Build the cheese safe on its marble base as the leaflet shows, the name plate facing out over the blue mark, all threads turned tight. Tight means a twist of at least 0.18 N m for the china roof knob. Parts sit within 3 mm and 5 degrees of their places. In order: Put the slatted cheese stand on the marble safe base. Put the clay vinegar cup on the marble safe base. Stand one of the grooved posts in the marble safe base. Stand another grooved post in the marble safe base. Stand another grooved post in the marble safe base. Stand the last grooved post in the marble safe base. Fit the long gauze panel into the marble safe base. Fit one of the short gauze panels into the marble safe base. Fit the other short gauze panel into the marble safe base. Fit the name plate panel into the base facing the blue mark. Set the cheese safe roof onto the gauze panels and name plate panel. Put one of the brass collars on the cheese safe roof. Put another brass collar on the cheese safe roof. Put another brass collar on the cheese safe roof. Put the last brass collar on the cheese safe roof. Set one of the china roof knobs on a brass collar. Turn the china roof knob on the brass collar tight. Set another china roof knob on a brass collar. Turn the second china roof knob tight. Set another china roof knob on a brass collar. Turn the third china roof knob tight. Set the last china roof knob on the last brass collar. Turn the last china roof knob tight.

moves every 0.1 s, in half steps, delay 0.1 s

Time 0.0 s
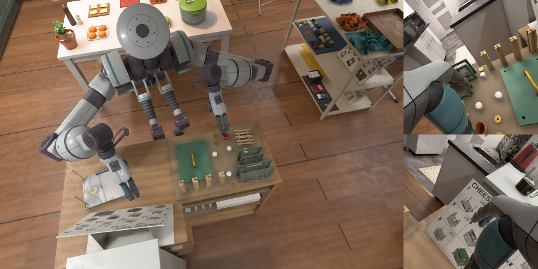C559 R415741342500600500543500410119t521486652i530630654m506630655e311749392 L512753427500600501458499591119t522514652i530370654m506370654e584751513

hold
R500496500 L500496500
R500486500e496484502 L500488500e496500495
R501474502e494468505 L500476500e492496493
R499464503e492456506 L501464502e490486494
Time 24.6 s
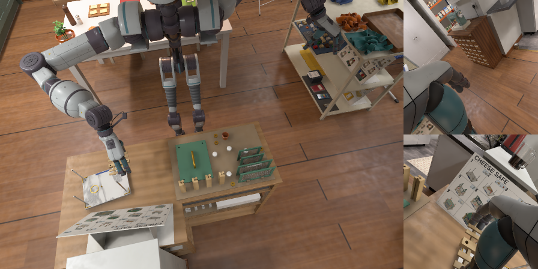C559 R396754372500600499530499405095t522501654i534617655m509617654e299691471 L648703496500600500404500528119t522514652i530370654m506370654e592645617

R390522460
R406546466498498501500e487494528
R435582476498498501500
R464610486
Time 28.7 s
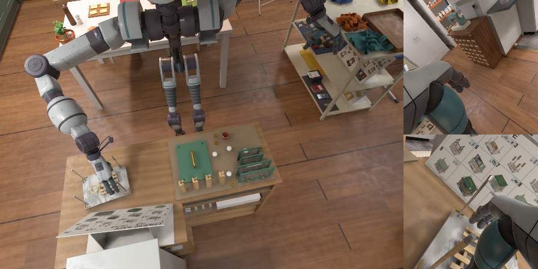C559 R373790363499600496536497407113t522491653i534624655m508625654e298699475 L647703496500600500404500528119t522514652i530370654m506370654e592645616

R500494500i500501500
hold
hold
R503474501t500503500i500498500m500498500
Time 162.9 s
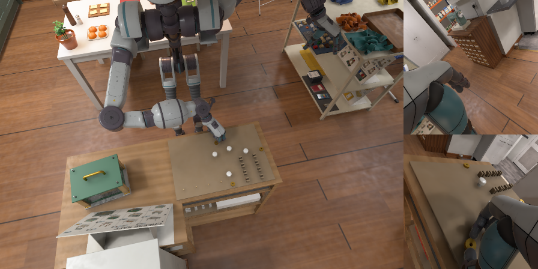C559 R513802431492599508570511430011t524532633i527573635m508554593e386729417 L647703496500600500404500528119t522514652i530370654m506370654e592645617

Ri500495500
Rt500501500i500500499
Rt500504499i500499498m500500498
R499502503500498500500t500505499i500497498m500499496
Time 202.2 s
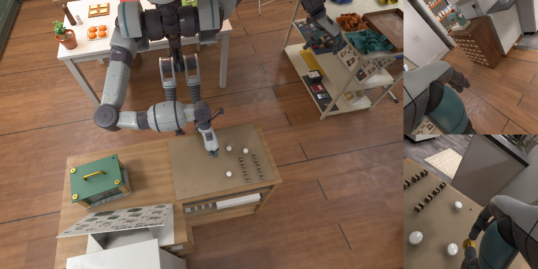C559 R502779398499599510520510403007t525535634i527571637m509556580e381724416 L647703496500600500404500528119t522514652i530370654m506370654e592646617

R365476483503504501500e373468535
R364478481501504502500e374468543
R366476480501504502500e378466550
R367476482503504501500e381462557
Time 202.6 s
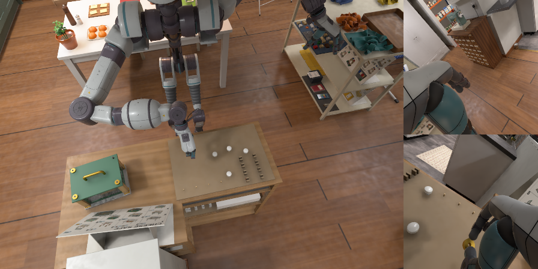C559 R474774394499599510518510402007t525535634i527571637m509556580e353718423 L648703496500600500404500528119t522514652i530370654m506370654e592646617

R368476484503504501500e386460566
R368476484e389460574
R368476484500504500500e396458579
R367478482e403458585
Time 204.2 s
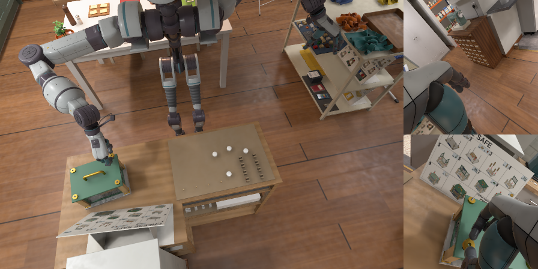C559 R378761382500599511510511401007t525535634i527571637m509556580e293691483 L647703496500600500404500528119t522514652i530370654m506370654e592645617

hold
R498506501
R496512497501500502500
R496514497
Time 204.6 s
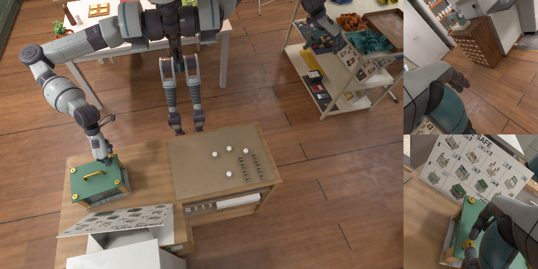C559 R378761382500599511510511401007t525535634i527571637m509556580e293691483 L648703496500600500404500528119t522514652i530370654m506370654e592645617

R499512498
R500514500
R500516500
R500516500
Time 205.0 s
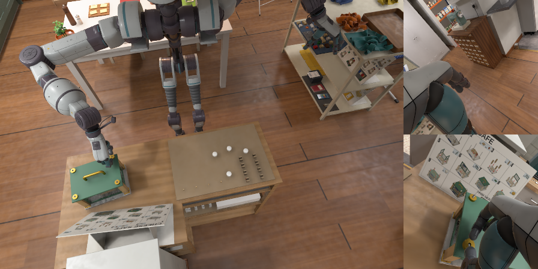C559 R378764381499599512509512401007t525535634i527571637m509556580e294692482 L648703496500600500404500528119t522514652i530370654m506370654e592645616

R500520500
hold
R500520500
hold
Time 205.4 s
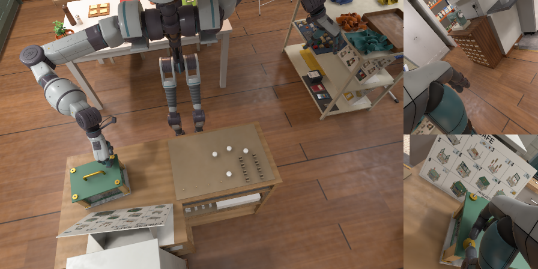C559 R378765382499599511509511401007t524536633i527572637m509556580e294692482 L648703496500600500404500528119t522514652i530370654m506370654e592645617

hold
R499518498
R499516498
R499514498
R499512498
R499510498
hold
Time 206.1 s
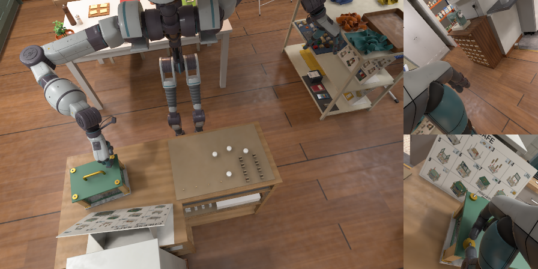C559 R378765381499599512510512401007t524536634i527572637m509556580e294692482 L648703496500600500404500528119t522514652i530370654m506370654e592645616

R501508497
R501506497
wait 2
R500506500
hold
R500506500
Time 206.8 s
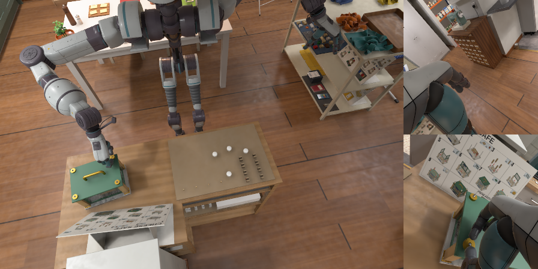C559 R378765381499599512509512401007t524535634i527571637m509556580e294692482 L648703496500600500404500528119t522514652i530370654m506370654e592645617

R498506501
hold
R497506499
hold
R498506496
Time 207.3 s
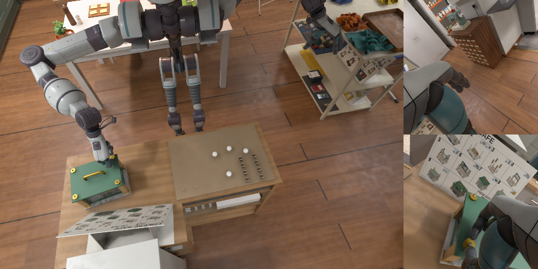C559 R378765381499599512510512401007t524535634i527571637m509556580e294692483 L648703496500600500404500528119t522514652i530370654m506370654e592645617

hold
R501508497
R502508499
R500510500
R500512500
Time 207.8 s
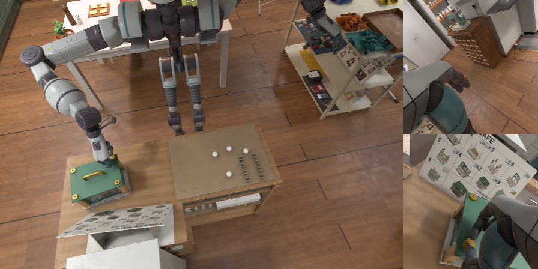C559 R378765381499599511509512401007t524535634i527571637m509556580e294692482 L647703496500600500404500528119t522514652i530370654m506370654e592645616

R500514500
R500518500
R499520498
hold
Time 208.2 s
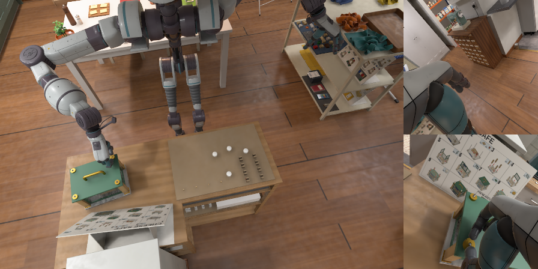C559 R378765381499599511509511401007t524535634i527571637m509556580e294692482 L648703496500600500404500528119t522514652i530370654m506370654e592645617

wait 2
R499512498
R500502500
R500494500
R500488500
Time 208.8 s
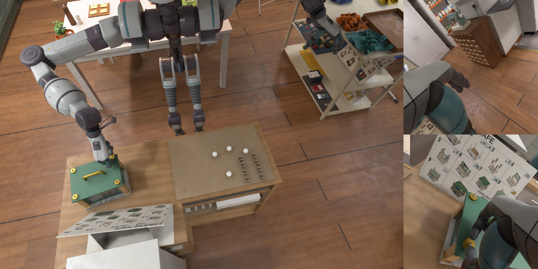C559 R378765381499599512510512401007t524535634i527571637m509556580e294692482 L648703496500600500404500528119t522514652i530370654m506370654e592645617

R500480500e498488501
R500478500
hold
R500498500
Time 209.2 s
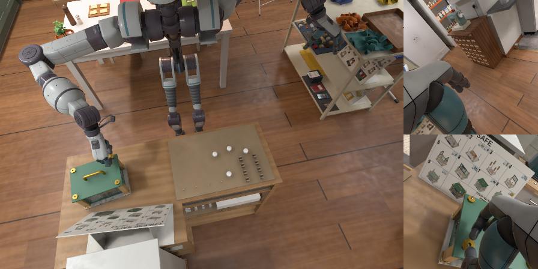C559 R377761381499599511509512401007t524535634i527571637m509556580e294691483 L648703496500600500404500528119t522514652i530370654m506370654e592645617

hold
hold
R500504500499500503500
R502508499496500506500
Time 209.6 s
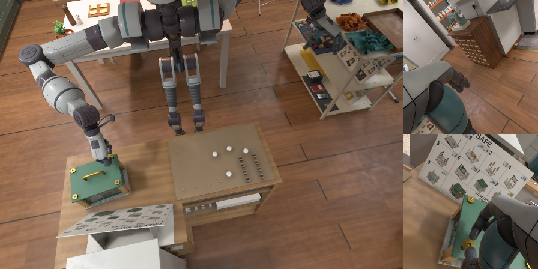C559 R377761381499599512509512401007t524535634i527571637m509556580e294690483 L647703496500600500404500528119t522514652i530370654m506370654e592645617

R502512499
R500514500
R497516499
R497524499
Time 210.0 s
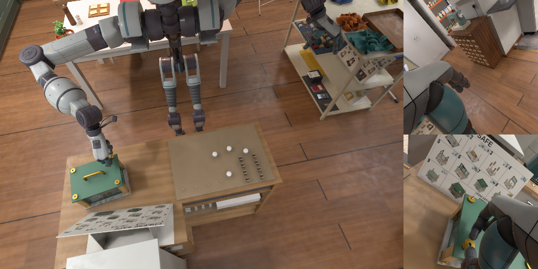C559 R378762381496599510509510401007t524535634i527571637m509556580e294691482 L648703496500600500404500528119t522514652i530370654m506370654e592645617

R499520498
R500518500
R499520498
R499520498
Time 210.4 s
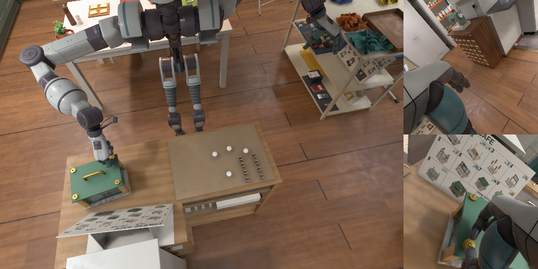C559 R378765381496599510509510401007t524535634i527571637m509556580e294692482 L648703496500600500404500528119t522514652i530370654m506370654e592645616

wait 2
R499516498
hold
R498514496
R498512496
R500510496
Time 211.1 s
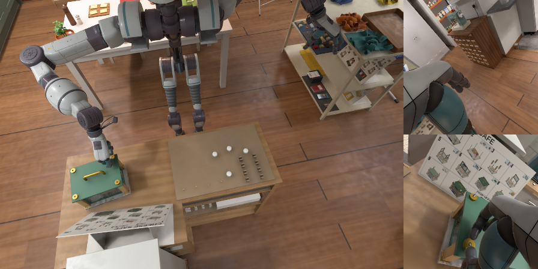C559 R378765381496599510509510401007t524535634i527571637m509556580e294692482 L648703496500600500404500528119t522514652i530370654m506370654e592645616

R500508496501500502500
hold
R500506496
hold
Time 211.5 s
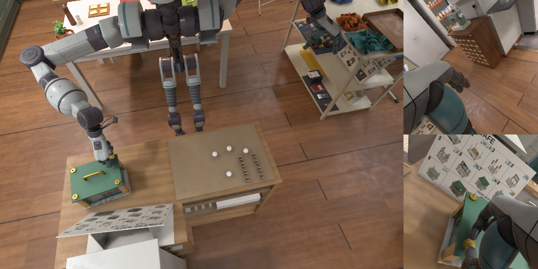C559 R378765381496599510509511401007t524535634i527571637m509556580e294692481 L648703496500600500404500528119t522514652i530370654m506370654e592645617

R501504497
hold
R500504500
hold
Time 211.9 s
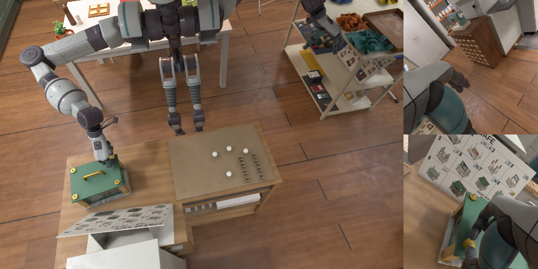C559 R378765381496599510509511401007t524535634i527571637m509556580e294692481 L647703496500600500404500528119t522514652i530370654m506370654e592645617

R498506501
hold
R497506499
R496506497
R498506496
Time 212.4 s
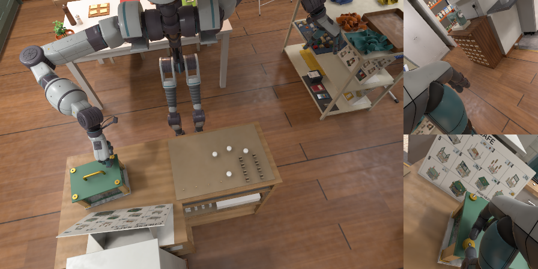C559 R377765381496599510509511401007t524535634i527571637m509556580e294692482 L648703496500600500404500528119t522514652i530370654m506370654e592645617

R500506496
R501506497
R502508499
hold
R500512500
R500514500
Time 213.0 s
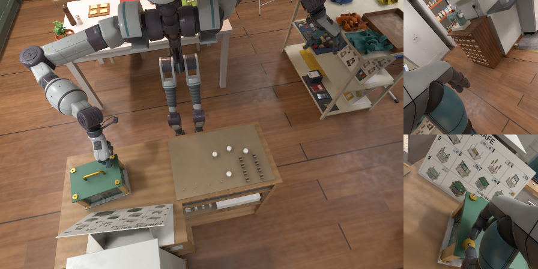C559 R378765381496599510509511401007t524535634i527571637m509556580e294692481 L647703496500600500404500528119t522514652i530370654m506370654e592645616

R499518498
R499520498
hold
hold
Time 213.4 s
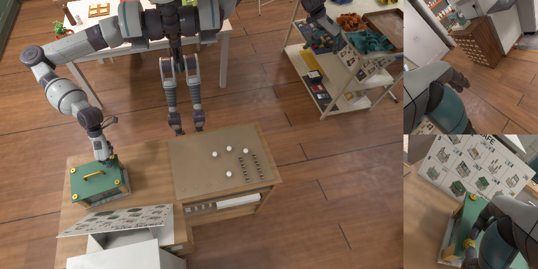C559 R378765381496599510509510401007t524535634i527571637m509556580e294692482 L648703496500600500404500528119t522514652i530370654m506370654e592645616

R499510498
R499502498
R499494498
R499486498
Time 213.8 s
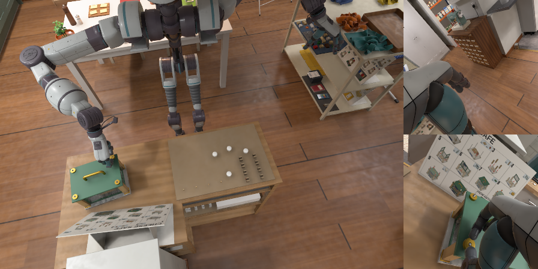C559 R378765381496599511509511401007t524535634i527571637m509556580e294692482 L648703496500600500404500528119t522514652i530370654m506370654e592646616

R500480500
R500478500
R500486500
hold
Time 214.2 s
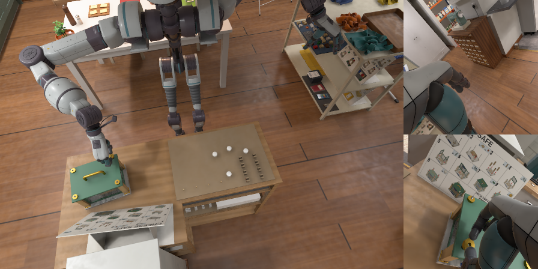C559 R377761381496599510509511401007t524535634i527571637m509556580e294691482 L648703496500600500404500528119t522514652i530370654m506370654e592645617

hold
hold
hold
R500504500502500504500
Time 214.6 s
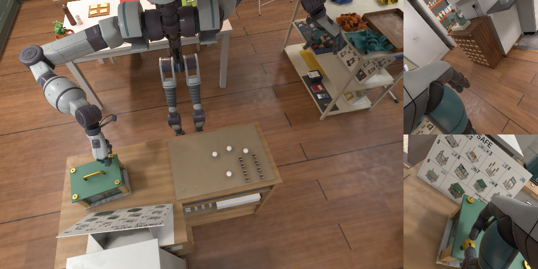C559 R377761381496599510509511401007t524535634i527571637m509556580e294691482 L647703496500600500404500528119t522514652i530370654m506370654e592645617

R499510498501500506500
R499512498501500506500
R499514498
R500516500
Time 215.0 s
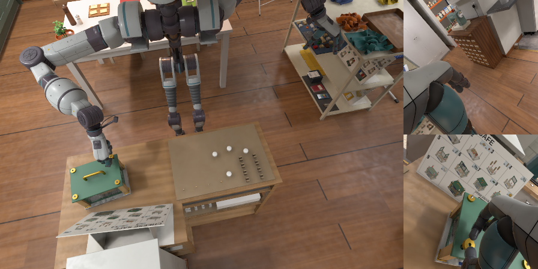C559 R377762381492599511509512401007t524535634i527571637m509556580e295692481 L648703496500600500404500528119t522514652i530370654m506370654e592645617

R500522500
R502528499
R504532498
R501518497
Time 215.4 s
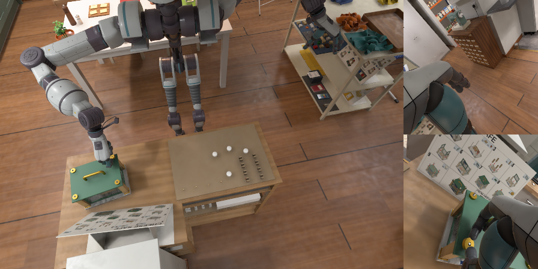C559 R377765381492599511509512401007t523535634i528570636m509556580e295693480 L648703496500600500404500528119t522514652i530370654m506370654e592645617

Ri500496498
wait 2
R500514496
R500512496
R502510495
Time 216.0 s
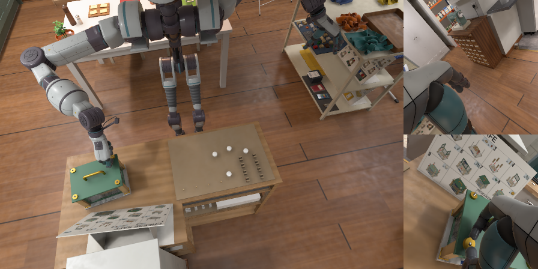C559 R377765382492599511509512401007t523536634i527570635m509556580e295693480 L648703496500600500404500528119t522514652i530370654m506370654e592645616

R502508495
R502506495
hold
R502504495t501503498m500500501
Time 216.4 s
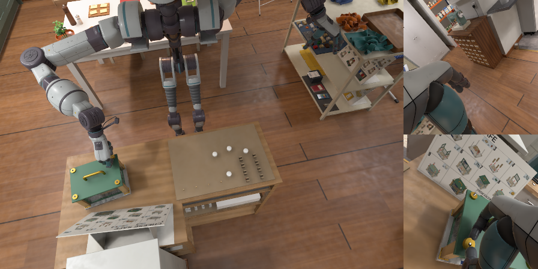C559 R377765382492599511509512401007t523535634i527570635m509556580e295693480 L647703496500600500404500528119t522514652i530370654m506370654e592645616

hold
R503504496m500499502
R502506499
hold
R499506498t501504498i501495498m500501498
hold
R498506496
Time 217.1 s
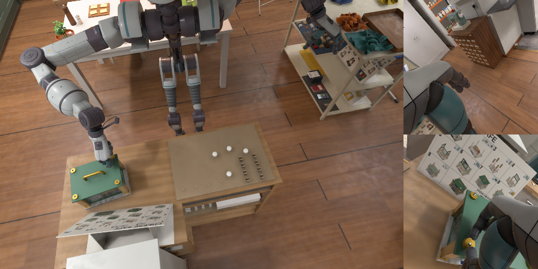C559 R377765382492599511509512401006t523536634i527570636m509555581e295693480 L648703496500600500404500528119t522514652i530370654m506370654e592645617

R500506496
R502506495
hold
R503508496
R503510496
R503512496e499494498
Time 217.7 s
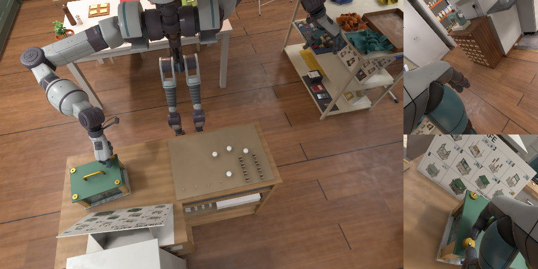C559 R377765382492599511509512401007t523535634i527570636m509556580e295693480 L647703496500600500404500528119t522514652i530370654m506370654e592645617

R501514497
R501516497
hold
R500516496
hold
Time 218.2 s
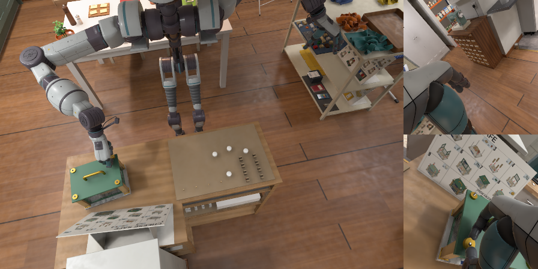C559 R377765382492599511509512401007t523536634i527570635m509556579e295692480 L648703496500600500404500528119t522514652i530370654m506370654e592645617

Rt501503498i500496498m500499502
R500514496
R501508497
R501498497
R501490497
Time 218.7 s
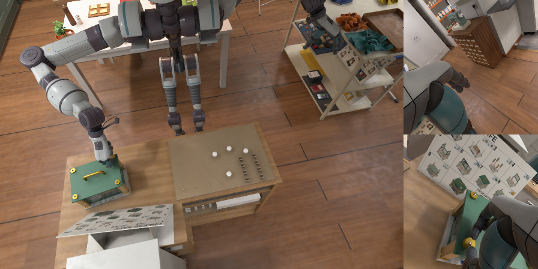C559 R377765382492599511509512401006t523536634i527570635m509555581e295692480 L648703496500600500404500528119t522514652i530370654m506370654e592645617

R501484497t501504498i501494498m500501499
R500478500
R500478500
R502486499t500504497i501495498m500500498
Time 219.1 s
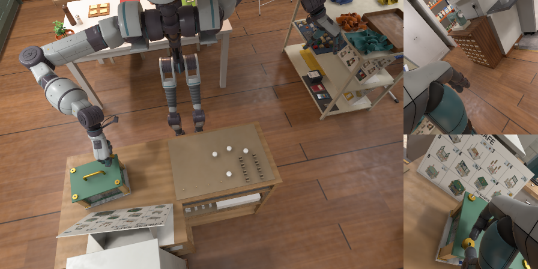C559 R377762382492599511509512401007t524535635i527570636m509556581e295691480 L648703496500600500404500528119t522514652i530370654m506370654e592645617

hold
hold
hold
hold
hold
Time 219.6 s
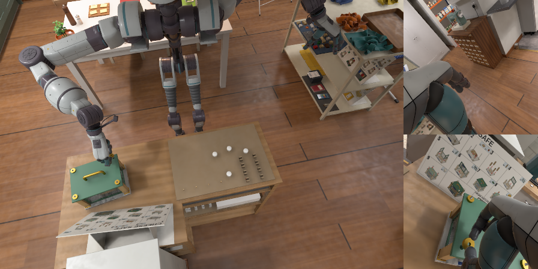C559 R377761381492599511509512401006t524536635i527570636m509556579e295691480 L647703496500600500404500528119t522514652i530370654m506370654e592645617

R501504502500500504500
R501506502500500509500
R501510502500500509500
R501512502
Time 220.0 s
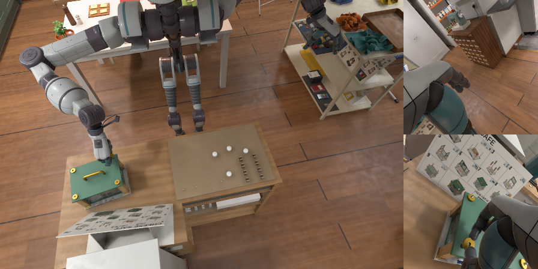C559 R377761382488599511508512401006t524536635i527570636m509556579e295691479 L648703496500600500404500528119t522514652i530370654m506370654e592645617

R499516503499500503500
R498518501
R500520500
R501520502
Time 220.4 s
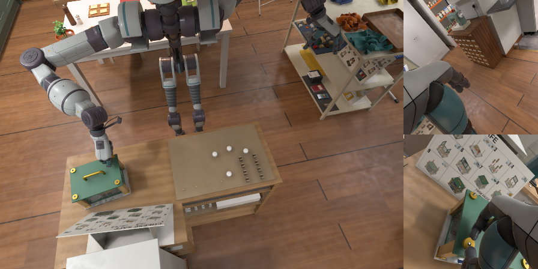C559 R377765382486599510508512401006t524536634i527570636m509556579e295692479 L648703496500600500404500528119t522514652i530370654m506370654e592645617

R501516502
hold
hold
hold
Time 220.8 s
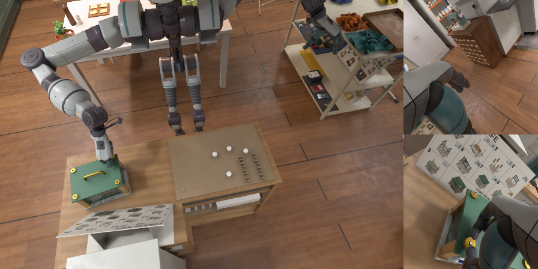C559 R377765382487599510508511401006t523536633i527571635m509556579e296693478 L648703496500600500404500528119t522514652i530370654m506370654e592645617

R500512500
R500510500
R500508500
R502506499
hold
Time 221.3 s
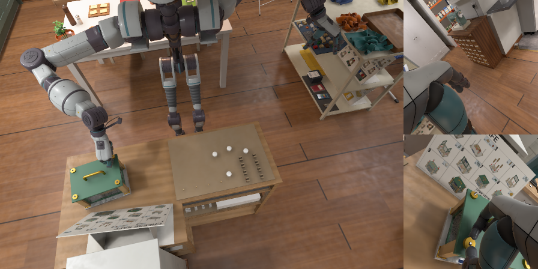C559 R377765382487599510508512401006t523536634i527571636m509556579e296693478 L648703496500600500404500528119t522514652i530370654m506370654e592645616

R502504499
hold
R501504502
hold
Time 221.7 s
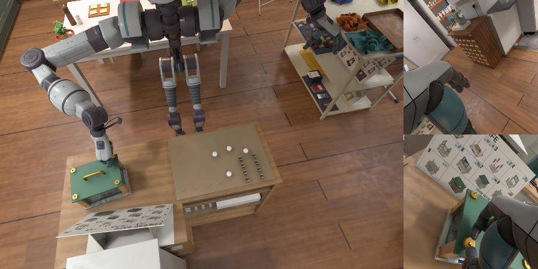C559 R377765382487599510508512401006t523536634i527570636m509556579e296693478 L647703496500600500404500528119t522514652i530370654m506370654e592645617

R499506503
hold
hold
R498506501
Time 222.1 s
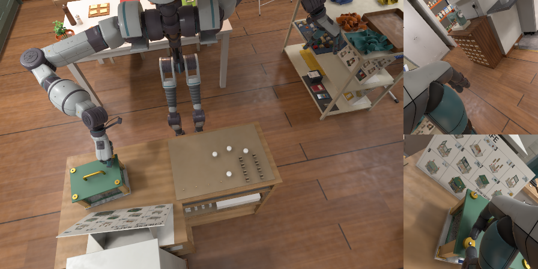C559 R377765382487599510508511401006t524536634i527571636m509556579e295693479 L648703496500600500404500528119t522514652i530370654m506370654e592645617

R499506498
hold
R502506499
R503508501
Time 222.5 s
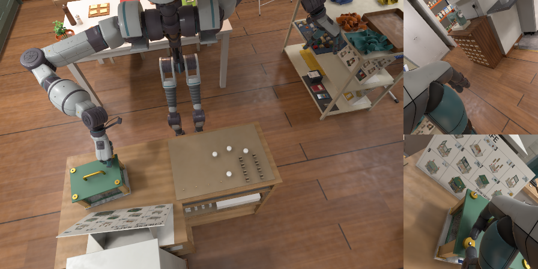C559 R377765382486599510508512401006t524536634i527570636m509556579e296693478 L648703496500600500404500528119t522514652i530370654m506370654e592645617

hold
R501510502
R501514502
R500516500
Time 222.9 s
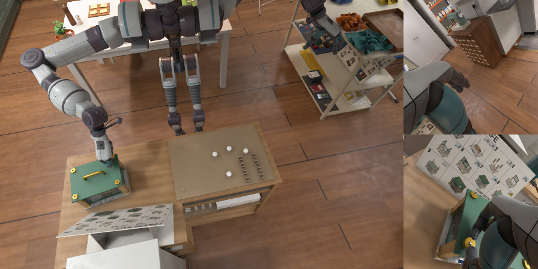C559 R377765382487599510508511401006t523536634i527571636m509556579e296693478 L648703496500600500404500528119t522514652i530370654m506370654e592645617

hold
hold
hold
R500506500
R500498500
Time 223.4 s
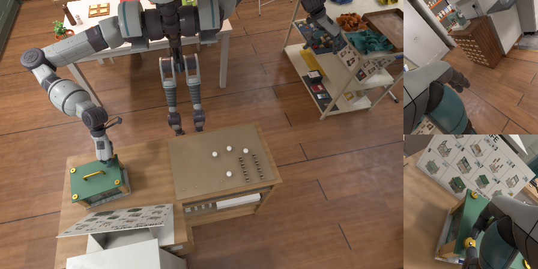C559 R377765382487599510508511401006t523536633i527571635m509556579e296693478 L648703496500600500404500528119t522514652i530370654m506370654e592645617

R500490500
R500484500
R500478500
R500480500
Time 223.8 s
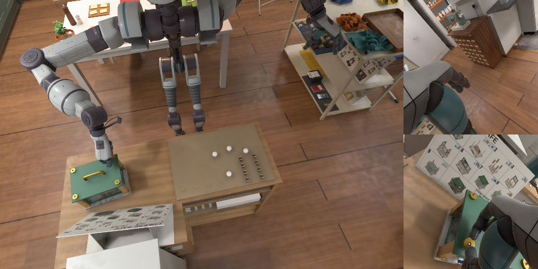C559 R377763382487599510508512401006t524536634i527570636m509556579e295693479 L647703495500600500404500528119t522514652i530370654m506370654e592645617

R500488500
hold
hold
hold
